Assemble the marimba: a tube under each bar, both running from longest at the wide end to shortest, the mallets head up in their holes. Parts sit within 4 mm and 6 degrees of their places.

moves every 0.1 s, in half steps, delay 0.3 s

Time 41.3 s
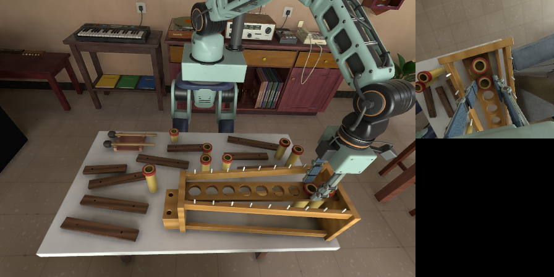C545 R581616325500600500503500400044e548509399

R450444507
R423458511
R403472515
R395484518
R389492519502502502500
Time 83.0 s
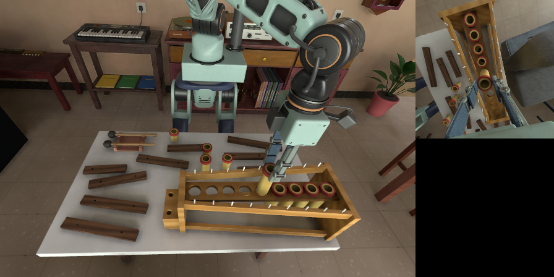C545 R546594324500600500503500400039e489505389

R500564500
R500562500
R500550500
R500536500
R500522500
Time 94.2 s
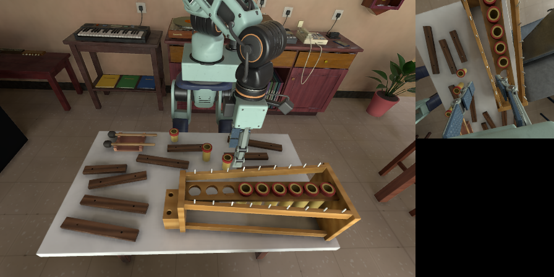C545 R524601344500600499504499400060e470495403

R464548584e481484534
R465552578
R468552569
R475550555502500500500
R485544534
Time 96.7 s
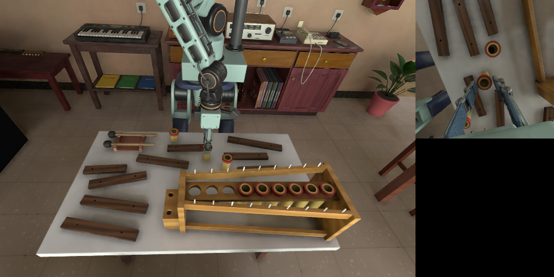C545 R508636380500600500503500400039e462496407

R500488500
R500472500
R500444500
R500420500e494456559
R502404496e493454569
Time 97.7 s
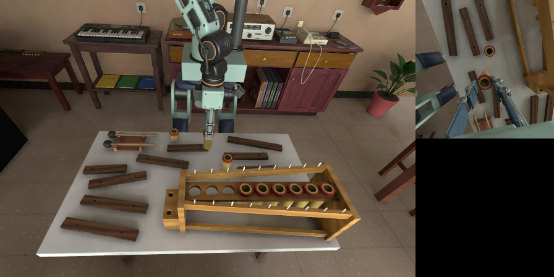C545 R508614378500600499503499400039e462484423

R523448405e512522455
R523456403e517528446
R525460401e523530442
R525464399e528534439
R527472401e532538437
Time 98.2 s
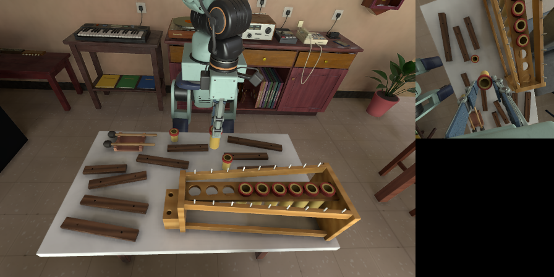C545 R513594358500600500503500400039e463485419

R525482405e536542438
R520500420e535540444
R514520438e526538455
R508536461
R504544484
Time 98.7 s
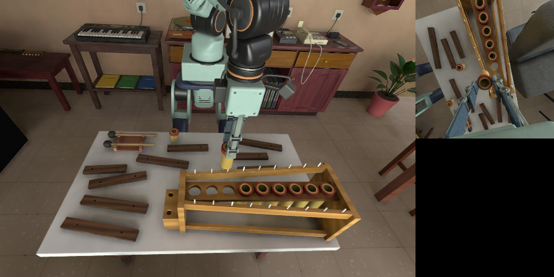C545 R520586332500600501503501400039e471496402

R502536496
R500522500
R500512502
hold
R498500500
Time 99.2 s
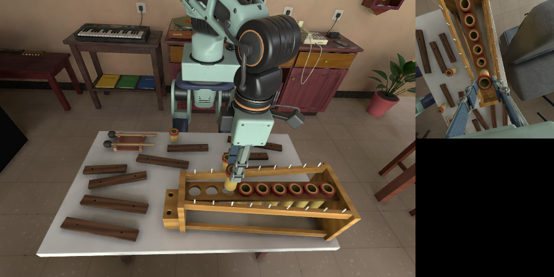C545 R522594323500600500503500400039e475503394

hold
hold
hold
R500508500
R498516500
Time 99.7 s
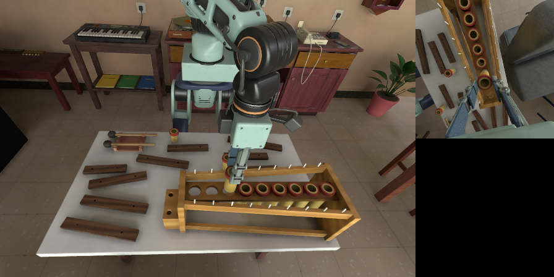C545 R522596323500600500503500400039e474504394

R498520500
R498520500
R500524500
R500532500
R500546500
R500554500e494528484
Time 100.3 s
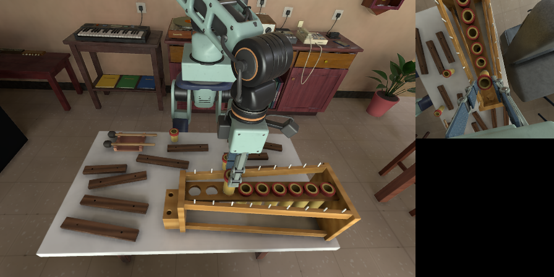C545 R522600323500600500503500400039e474505393

R500548500
R500534500
R500522502
R500516502
hold
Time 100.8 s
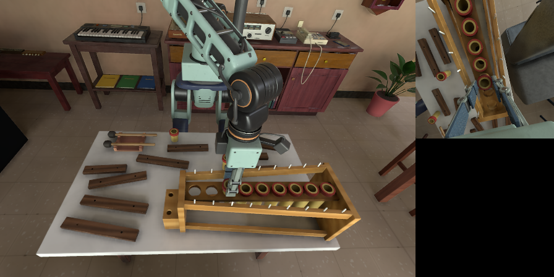C545 R522610323500600500503500400039e473511390

hold
hold
R500500500500500500510
R500500500500500500506
hold
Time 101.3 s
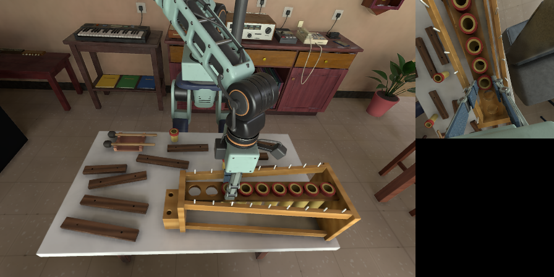C545 R522615323500600500503500400039e473512389

hold
R500492500
R500480500
R500460500
R500438500
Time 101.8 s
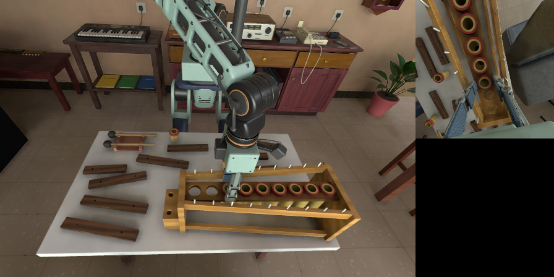C545 R522615323500600500503500400045e473512389

R500428502500500500515
R503438512e498472518
R503458532e490470525
R506482560e485464534
R510506581e484462538
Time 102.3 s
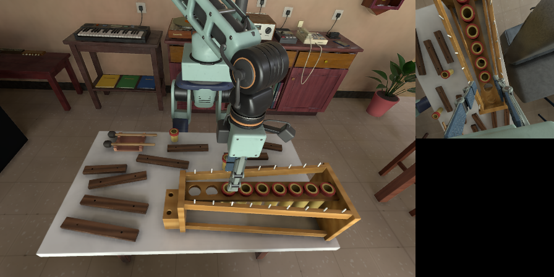C545 R522601324500600500503500400053e474506393

R511524593e486464538
R511538597e489470533
R511544595502498500500e493476527
R511552593e498482518
R511560589e503488510
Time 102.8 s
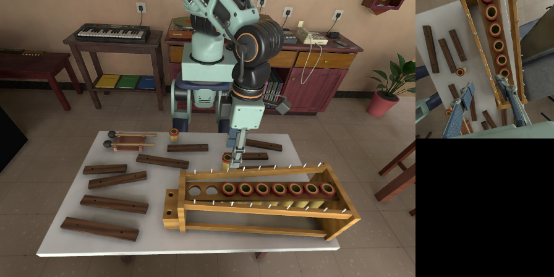C545 R524601343500600499503499400060e470496402

R507568576e508500497
R506574560e512512483
R504570540e513520473
R502560520e511524471
R501546508e508524475
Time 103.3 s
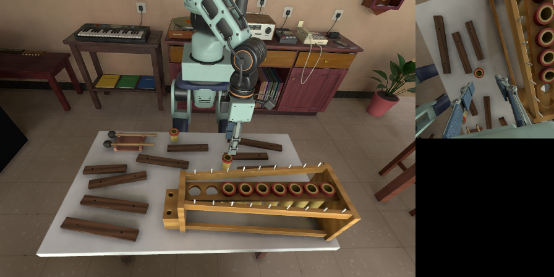C545 R526617366500600500504500400060e470491406

R500530502e506518483
R500516500e503510490
Re502504496
hold
hold
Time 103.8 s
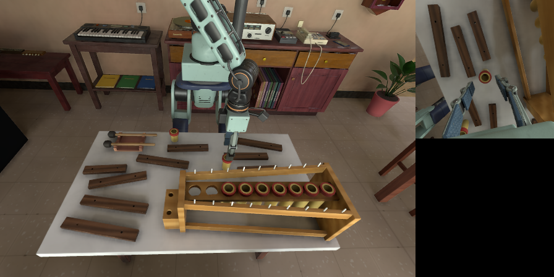C545 R527630370500600500504500400060e473497400

R500510498
R502524498
R502536498500502502500
R502538498
R502530498498500500500
R500518500498500500470
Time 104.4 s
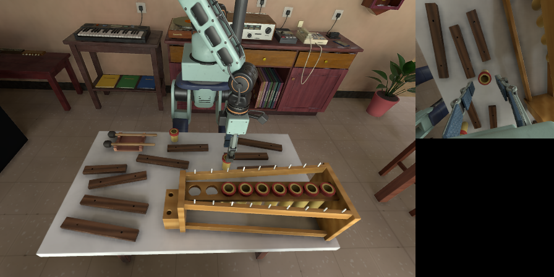C545 R527632370500600500504500400060e474499398

R498510502
hold
hold
hold
R502488498
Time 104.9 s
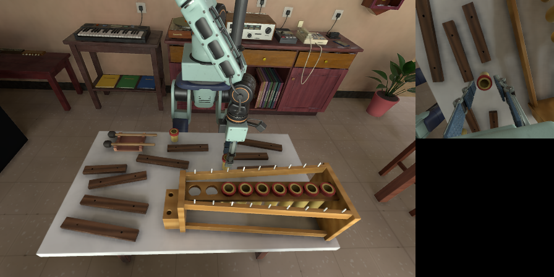C545 R527640370499600500503500400046e477502394

R500472498
R500446500e481472530
R500422500
R500404500
R500398500
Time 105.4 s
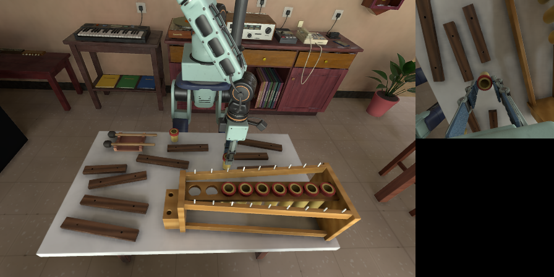C545 R527637369499600500503500400038e476500395

R495398488e479458554
R489406473
R481420450
R475430430
R470444416
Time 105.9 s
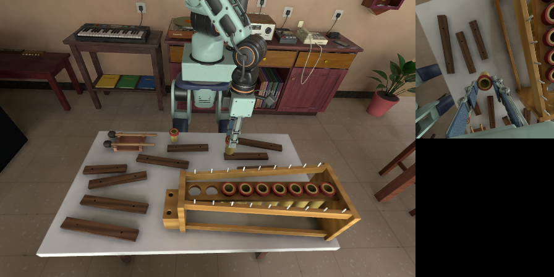C545 R527615369499600499503499400038e471488410

R465454409
R465460407500500500500e489532471
R467462405
R467472409
R470482413498500500500
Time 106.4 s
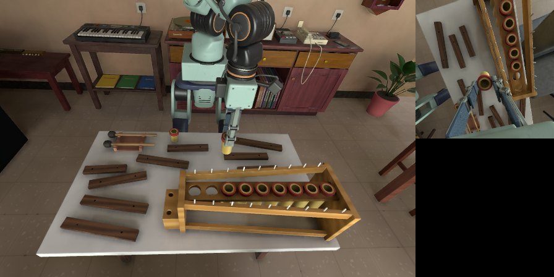C545 R520594350499600500503500400038e468489411

R475504428
R481524444
R489540469498500500500
R495546488e493526485
R498536498
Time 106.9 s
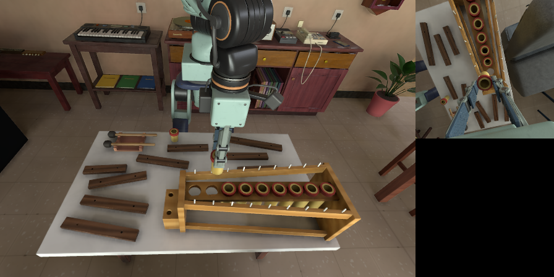C545 R512588328500600501503501400038e468499400

R500522500
R500510500
hold
hold
hold
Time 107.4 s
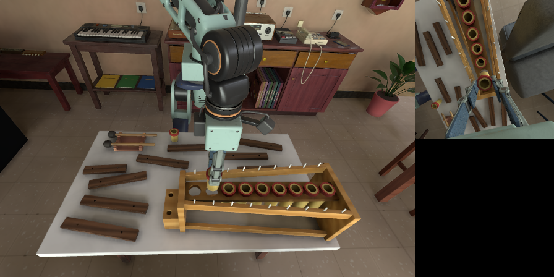C545 R510598322500600500503500400038e468505396

R500508502
R498516502
R498520500
R498520500
R500522500
R500526500
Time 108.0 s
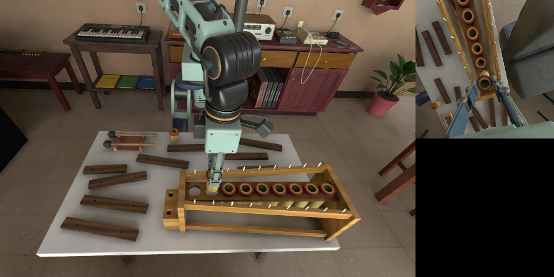C545 R510600322500600500503500400038e468505396

R500536500
R500544502
R500542502
R500534502
R500524500
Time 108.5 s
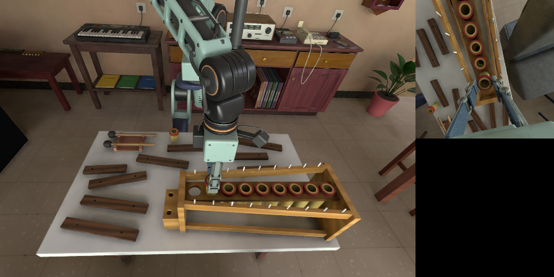C545 R510607322500600500503500400038e467508394

R500514500
R500506500
hold
hold
hold
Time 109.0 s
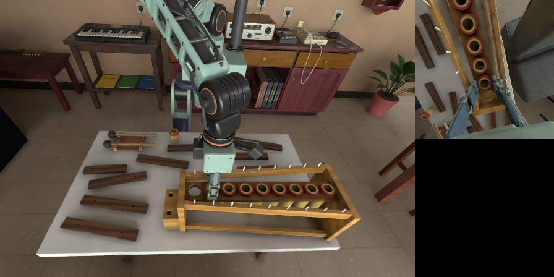C545 R510615323500600500503500400038e467511392

R500500500500500500510
R500500500500500500506
hold
hold
R500492500e494504501
R500480500e494498505
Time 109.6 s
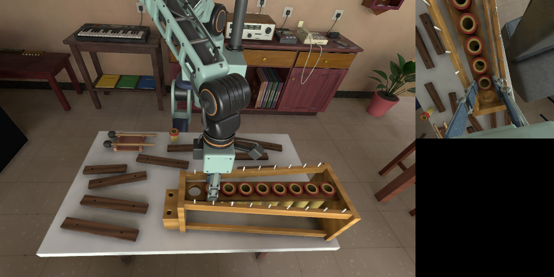C545 R510616323500600500503500400047e467512392

R498460500
R500438500
R498430504500500500516
R495436513
R485454534
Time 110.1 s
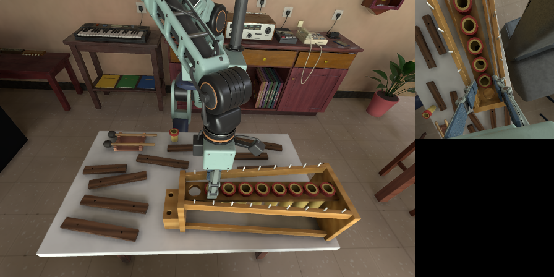C545 R510611323500600500503500400044e467510393

R472474561e467462549
R462496582
R459512592
R459522596502500498500
R457528597
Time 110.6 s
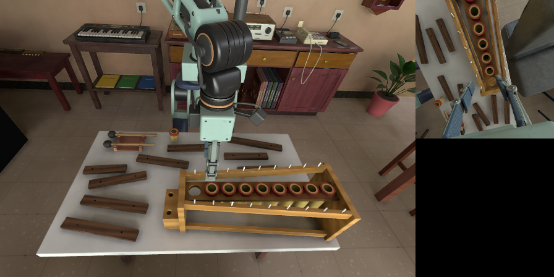C545 R506597330500600499503499400060e464500403

R457532597504500496500e460480566
R459536594504500496500e462486564
R457538595502500496500e468486565
R459538592502500496500e474488563
R459540592e476490561
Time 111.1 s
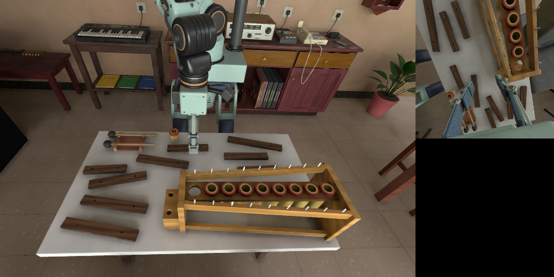C545 R495603355501600499503499400060e454490422

R458542590502500496500e479494556
R460544590e481496554
R460546588502500498500
R462550584502498498500
R465552578
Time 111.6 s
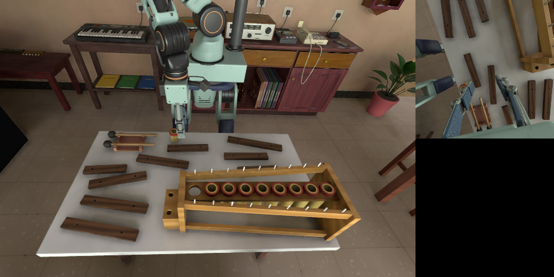C545 R483614381505600500503499400060e447487439

R474548561
R480544544
R487536527502500500500
R493526513
R498514504
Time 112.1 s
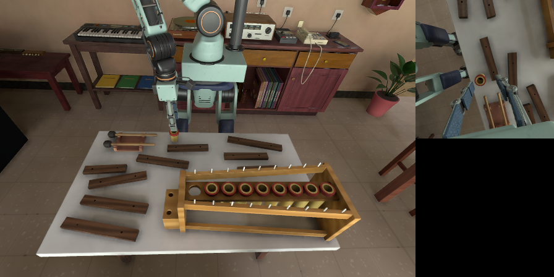C545 R474627402507600500504500400060e442488449

R500506502
hold
hold
hold
R500510498e491510495
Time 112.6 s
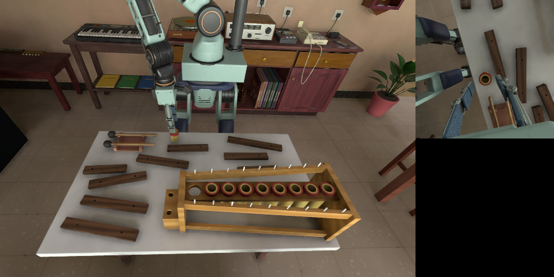C545 R472633406507600501504500400060e440491446

R500522498498502500500e489518485
R500532500e488522477
R500534500e487526473
R500528500e488522479
R498518500500502502470e493516487
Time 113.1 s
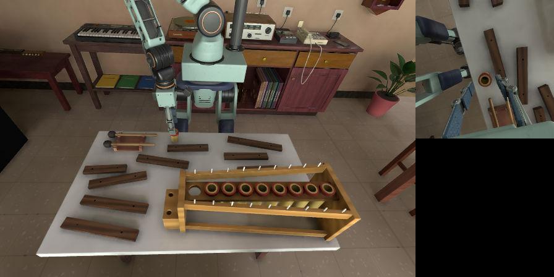C545 R472637405507600500503500400060e439493445

R498508500e495508492
R500504500
hold
hold
R500488500
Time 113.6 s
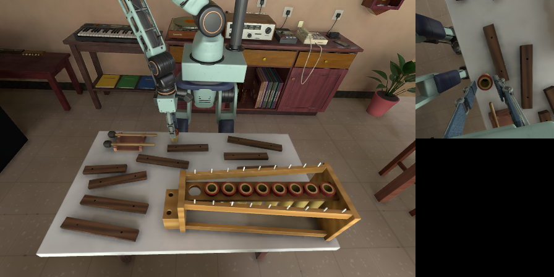C545 R472642405507600500502500400042e436498440

R500470500
R500444498
R502422496e536444561
R504410484e535450569
R511406467e532460557
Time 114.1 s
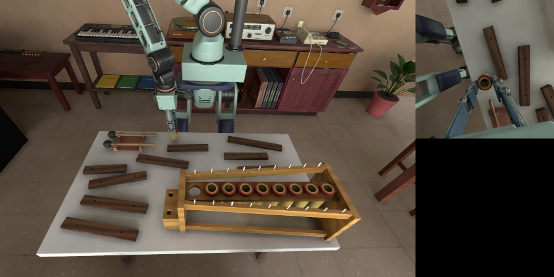C545 R472638405506600500502500400039e438495442

R519416444
R525428425
R528440411
R529450403
R530458399
